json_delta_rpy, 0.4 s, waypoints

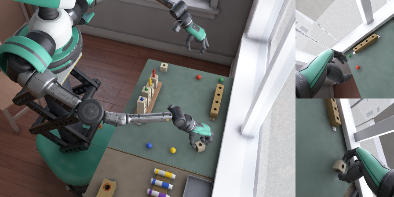R 732 -106 39, 21 -26 -94, 76 65 -1, 46, tips 15 16 124, 24 77 125, 6 77 125, -10 40 66, -21 39 60. L 598 303 192, 0 0 -100, -100 0 0, 42, tips 15 -18 124, 24 -75 126, 7 -75 126, -9 -40 66, -21 -39 59. Base. Camera 708 -805 1157, -19 60 -78, 95 31 1

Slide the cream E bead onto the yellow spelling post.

{"right": {"position": {"x": 0.3, "y": 0.5, "z": -13.0}, "rotation": {"roll": 0.0, "pitch": -0.1, "yaw": 0.0}, "grip": 0.37, "thumb": {"thumb_x": 0.0, "thumb_y": 5.0, "thumb_z": 0.0}, "index": {"index_x": 0.0, "index_y": -5.0, "index_z": 0.0}, "middle": {"middle_x": 0.0, "middle_y": -5.0, "middle_z": 0.0}, "ring": {"ring_x": 0.0, "ring_y": 0.0, "ring_z": 0.1}, "little": {"little_x": 0.7, "little_y": 0.0, "little_z": -0.8}}, "left": {"position": {"x": 0.0, "y": 0.0, "z": 0.2}, "grip": 0.44, "thumb": {"thumb_x": 0.0, "thumb_y": -0.1, "thumb_z": 0.0}, "index": {"index_x": 0.0, "index_y": -0.1, "index_z": 0.0}, "middle": {"middle_x": 0.0, "middle_y": -0.1, "middle_z": 0.0}, "ring": {"ring_x": 0.0, "ring_y": -0.1, "ring_z": -0.5}, "little": {"little_x": 0.2, "little_y": 0.0, "little_z": 0.1}}}
